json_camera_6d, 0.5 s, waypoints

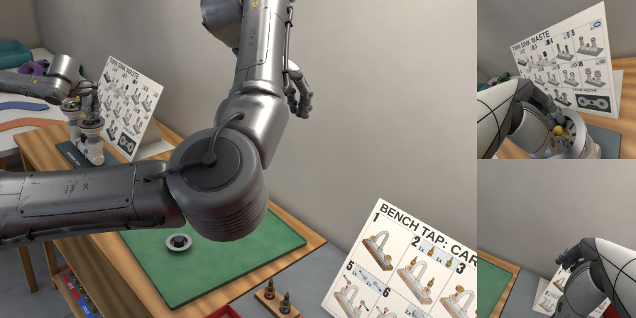R 63 -89 844, -5 86 51, 88 -20 42, 104, tips 9 -10 133, 25 112 135, 7 113 135, -11 113 131. L -493 -136 1445, -4 86 51, -5 51 -86, 19, tips 16 -33 134, 26 -67 136, 7 -68 135, -11 -43 71. Base. Camera 843, 5 -86 -51
{"right": {"position": [0.063, -0.089, 0.844], "rotation": [-0.464, -0.474, 0.748, 0.884, -0.199, 0.423], "gripper": 0.104, "thumb": [0.009, -0.010, 0.133], "index": [0.025, 0.112, 0.135], "middle": [0.007, 0.113, 0.135], "ring": [-0.011, 0.113, 0.131]}, "left": {"position": [-0.493, -0.136, 1.445], "rotation": [0.998, 0.060, -0.026, -0.053, 0.511, -0.858], "gripper": 0.019, "thumb": [0.016, -0.033, 0.134], "index": [0.026, -0.067, 0.136], "middle": [0.007, -0.068, 0.135], "ring": [-0.011, -0.043, 0.071]}, "base": [0.000, 0.000, 0.000]}

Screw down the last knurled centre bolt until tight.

{"right": {"position": [0.062, -0.090, 0.844], "rotation": [-0.465, -0.473, 0.749, 0.884, -0.200, 0.423], "gripper": 0.104, "thumb": [0.009, -0.010, 0.133], "index": [0.025, 0.112, 0.135], "middle": [0.007, 0.113, 0.135], "ring": [-0.011, 0.113, 0.131]}, "left": {"position": [-0.494, -0.137, 1.445], "rotation": [0.993, -0.019, 0.118, 0.111, 0.517, -0.849], "gripper": 0.010, "thumb": [0.016, -0.037, 0.134], "index": [0.025, -0.061, 0.135], "middle": [0.007, -0.063, 0.135], "ring": [-0.011, -0.043, 0.071]}, "base": [0.000, 0.000, 0.000]}
